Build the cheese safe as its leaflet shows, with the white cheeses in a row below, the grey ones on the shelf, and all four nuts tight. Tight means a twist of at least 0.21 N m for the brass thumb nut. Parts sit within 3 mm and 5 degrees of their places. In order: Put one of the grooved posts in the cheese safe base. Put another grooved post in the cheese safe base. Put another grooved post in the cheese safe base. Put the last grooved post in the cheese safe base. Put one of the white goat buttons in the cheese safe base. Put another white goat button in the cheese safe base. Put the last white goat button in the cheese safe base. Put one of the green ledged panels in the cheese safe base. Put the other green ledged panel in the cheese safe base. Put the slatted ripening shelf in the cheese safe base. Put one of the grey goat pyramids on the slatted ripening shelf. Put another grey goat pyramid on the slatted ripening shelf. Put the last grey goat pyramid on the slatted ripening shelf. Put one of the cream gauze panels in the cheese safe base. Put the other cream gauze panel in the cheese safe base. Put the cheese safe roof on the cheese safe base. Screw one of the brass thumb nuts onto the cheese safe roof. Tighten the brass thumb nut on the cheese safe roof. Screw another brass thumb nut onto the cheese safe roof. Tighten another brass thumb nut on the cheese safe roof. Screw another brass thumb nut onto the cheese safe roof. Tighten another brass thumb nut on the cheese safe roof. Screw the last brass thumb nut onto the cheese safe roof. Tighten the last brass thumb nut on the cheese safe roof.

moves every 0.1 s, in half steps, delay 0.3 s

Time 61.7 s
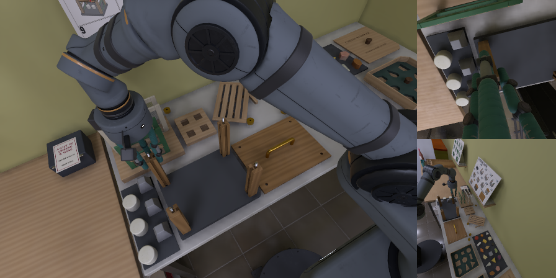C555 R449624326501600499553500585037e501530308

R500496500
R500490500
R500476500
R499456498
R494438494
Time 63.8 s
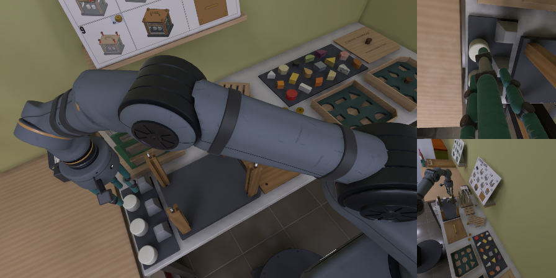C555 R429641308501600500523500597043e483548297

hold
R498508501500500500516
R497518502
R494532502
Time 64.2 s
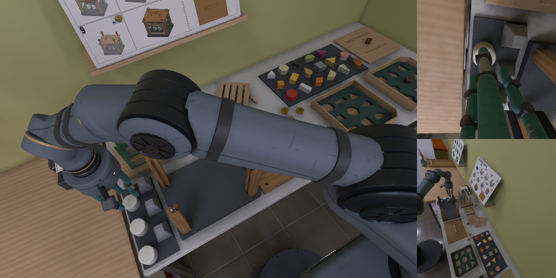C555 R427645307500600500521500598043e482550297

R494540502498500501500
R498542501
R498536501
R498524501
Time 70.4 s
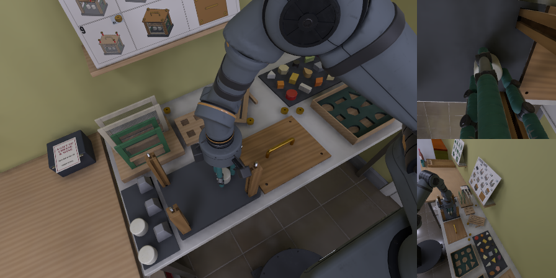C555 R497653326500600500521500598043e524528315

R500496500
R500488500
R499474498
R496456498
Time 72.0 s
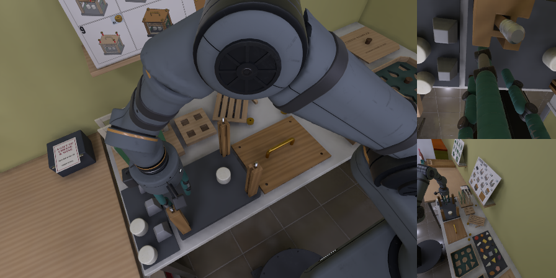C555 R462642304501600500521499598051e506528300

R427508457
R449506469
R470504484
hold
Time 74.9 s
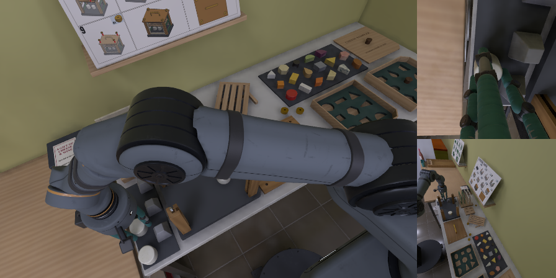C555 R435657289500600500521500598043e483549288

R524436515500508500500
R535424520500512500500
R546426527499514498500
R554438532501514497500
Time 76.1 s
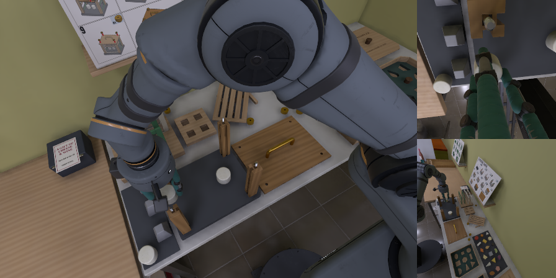C555 R463635306499600500541500591043e509524299

R553528530500510500500e527510523
R535518520
R515508509
hold
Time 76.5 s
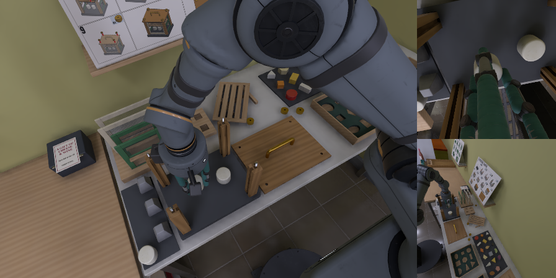C555 R479643316499600500550500587043e517524307

R500500500502502499500
hold
R500498500500500500500
hold
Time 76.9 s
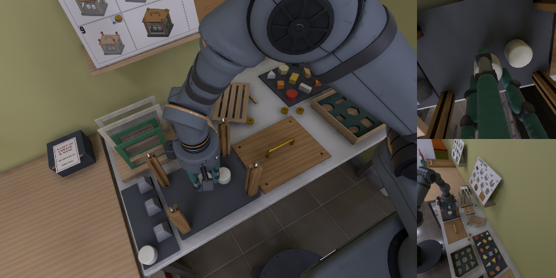C555 R484645319500600500552500585043e519525309

hold
R500508500
R500516500
R498522501
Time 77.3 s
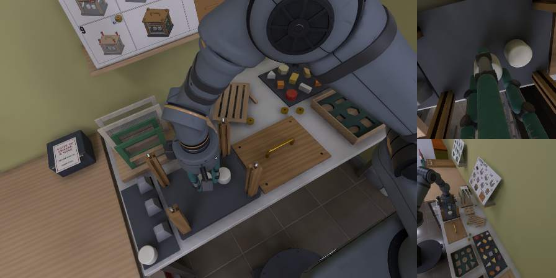C555 R484645319500600500552500585043e519525309

R497526499500502500500
R497524499
R500520500
R500512500
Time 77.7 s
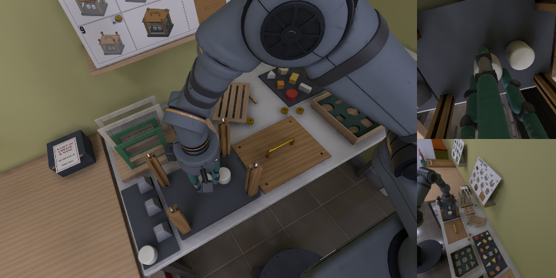C555 R484648319500600500552500585043e518527309

R500508500
hold
hold
R502502499500500500515
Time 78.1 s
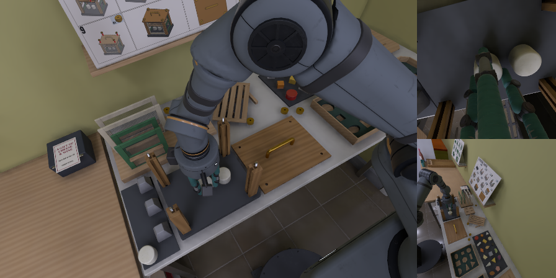C555 R483653319500600500553500585043e515530309

R502502499500500500508
hold
hold
R499498503
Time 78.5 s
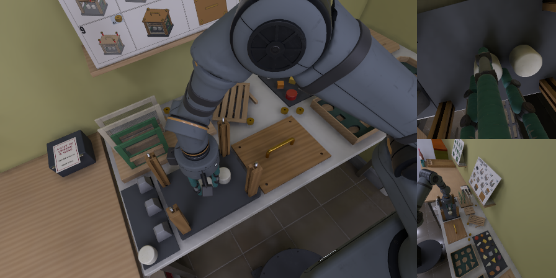C555 R483653319500600500553500585044e515530309

R499492503
R500482500
R498460494
R492438488500504500500
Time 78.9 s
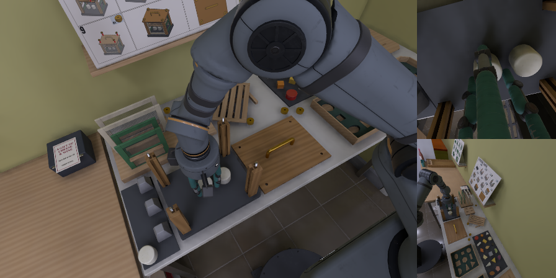C555 R483653319500600500553500585051e515530309

R484422479499510498500
R474414467499514498500
R464408459500516500500
R461408451500520500500
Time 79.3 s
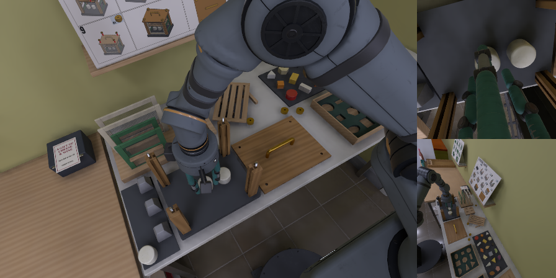C555 R483645318499600500554500584051e519525308

R460406450501522497500
R459408448501522497500
R455416446499520498500
R453428442500520500500
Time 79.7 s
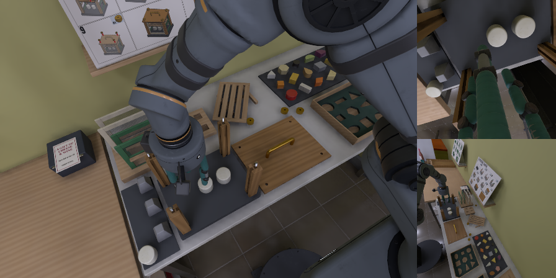C555 R476625310499600500564501577051e522515301

R446450432500520500500
R441474424500520500500
R439506425502520499500
R446536432502520499500
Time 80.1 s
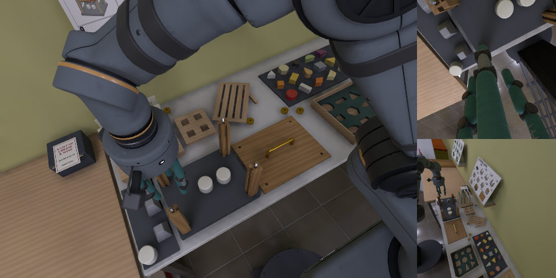C555 R467607298500600500575500566051e521510294

R459566448500520500500
R472588464498520501500e456546483
R478602474499520503500e461554487
R481606479499520503500
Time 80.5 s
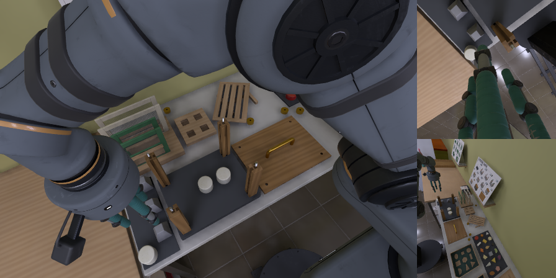C555 R455607282501600501584499554051e510514285

R480604477499518503500
R483596478499518503500
R486572483499514503500
R492546491499508503500
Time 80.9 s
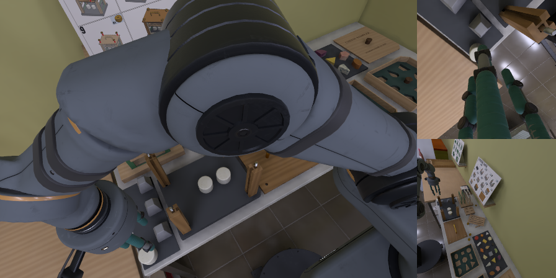C555 R450628276501600500591499541051e500525282

R495524496
hold
hold
hold
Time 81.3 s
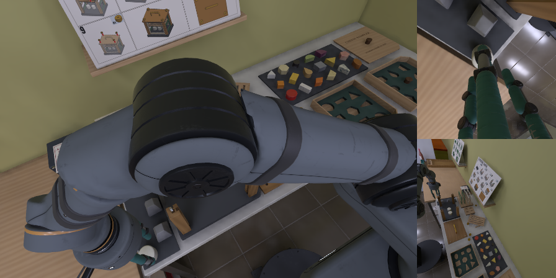C555 R447644272501600500595499531051e493535279

R500508500500500500507
R497516499
R494528499
R492538498
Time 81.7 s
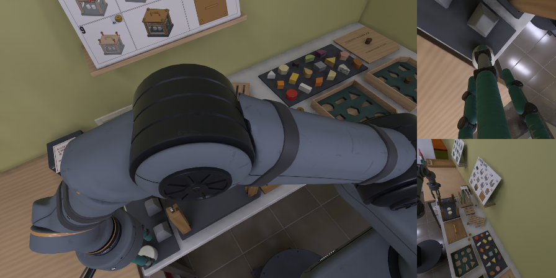C555 R446645272500600500595500531051e493536279

R494542499
R498536501
R500524500
R500514500
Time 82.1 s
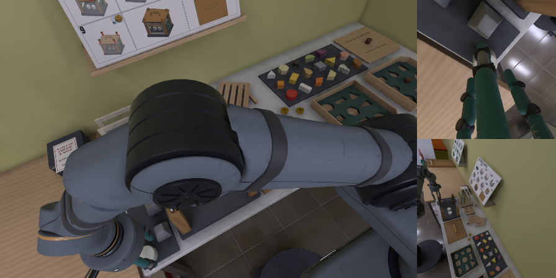C555 R445651272500600500595500531058e490540278

R500506500
R500502500
hold
hold
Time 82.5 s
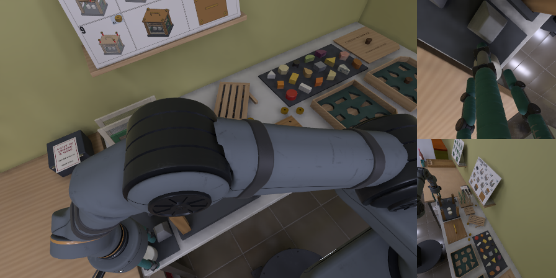C555 R445656272500600500595500531058e489544278

R500502500500500500482
hold
R500502500
R500502500
hold
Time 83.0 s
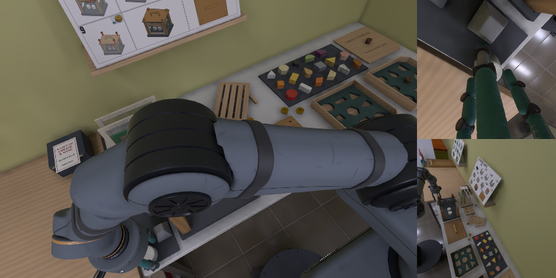C555 R445657272500600500595500531057e489544278

R500500500
R500494500500500500496
R501484502
R503464505500502500500
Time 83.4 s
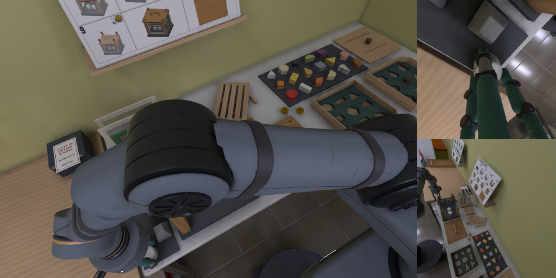C555 R445657272500600500595500531043e489544278

R504442507
R508420512500504500500
R510402515
R512392518499504498500
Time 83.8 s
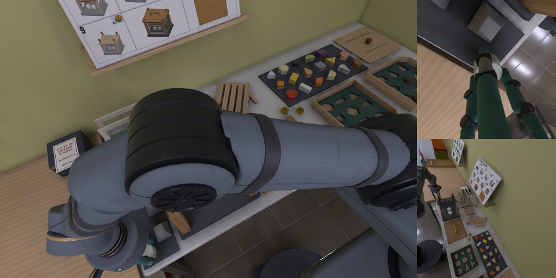C555 R445652272500600500595500530043e490541278

R512390518501506497500
R512392518501506497500
R513394520501504497500
R521412532501504497500
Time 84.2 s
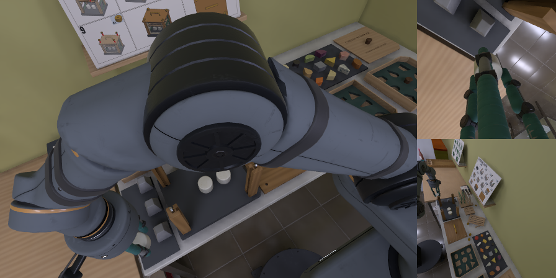C555 R448630276499600499596501528043e498528281

R529434548502504499500
R543460570500506500500
R553484585499506498500
R556508585499504498500
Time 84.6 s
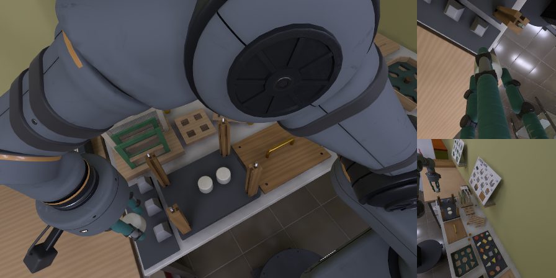C555 R451610281499600500597501524043e506517284

R547526577501504497500
R535552558502506499500
R527578542e501528528
R520598530500504500500
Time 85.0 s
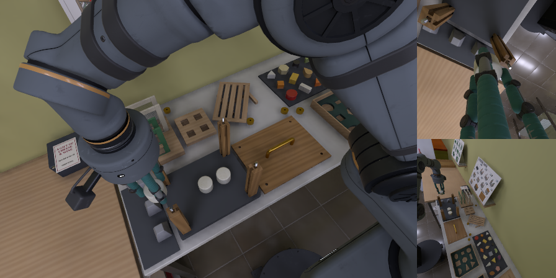C555 R462608299499600499598501521043e516512293

R516604525500504500500
R513602520501504502500
R511596517501506502500
R509572513
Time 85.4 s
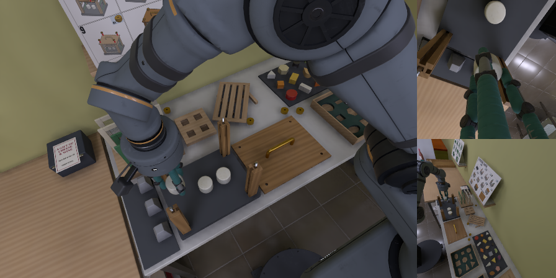C555 R468625308501600500598499518043e517518300

R507546510
R503522505
hold
hold
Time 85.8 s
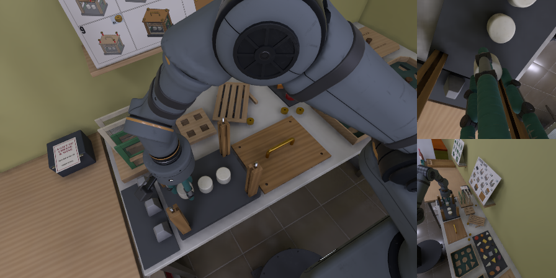C555 R470644311500600500599500515043e511527303

hold
hold
R500506500
R500514500
R498524501
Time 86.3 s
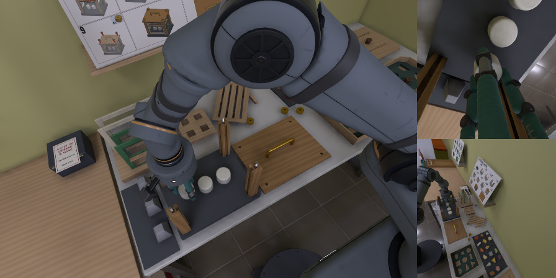C555 R471645312500600500599500515043e510529304

R498528501
R500524500
R499518498
R500512500
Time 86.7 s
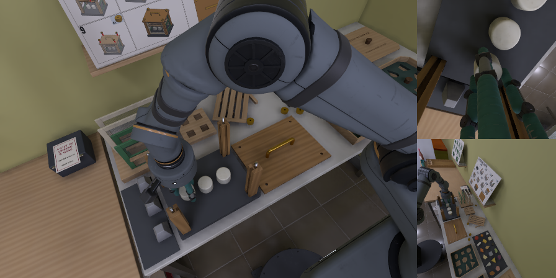C555 R471649312500600500599500515043e509530304

R500506500
R500504500
R500502500
hold
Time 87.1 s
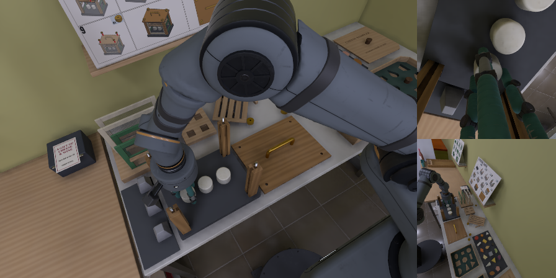C555 R470653312500600500599500515043e507533304

hold
R500502500500500500515
R500502500500500500508
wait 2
R500496500
